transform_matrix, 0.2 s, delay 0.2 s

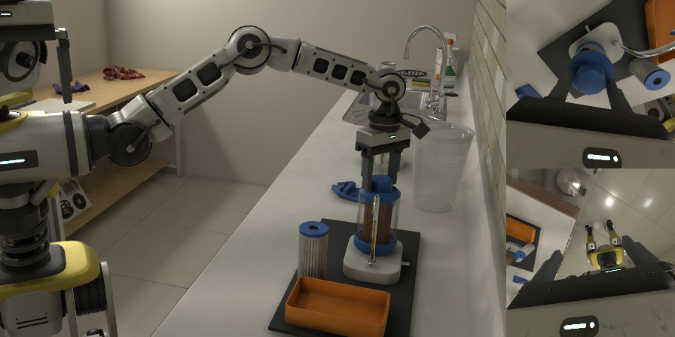R 337 53 477, 0 0 -100, 0 -100 0, 110. L 177 732 199, 0 0 -100, 17 -99 0, 61. Base. Camera 1099 90 647, -87 33 -36, 36 93 0
right matrix: 1.000 0.000 0.001 0.337 0.000 -1.000 0.000 0.053 0.001 0.000 -1.000 0.477; gripper: 0.110
left matrix: 0.986 0.168 -0.002 0.177 0.168 -0.986 0.001 0.732 -0.002 -0.001 -1.000 0.199; gripper: 0.061
base: 0.000 0.000 0.000

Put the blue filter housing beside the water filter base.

right matrix: 1.000 0.000 0.000 0.337 0.000 -1.000 0.000 0.053 0.000 0.000 -1.000 0.477
left matrix: 0.974 -0.225 -0.002 0.179 -0.225 -0.974 0.003 0.733 -0.003 -0.002 -1.000 0.198
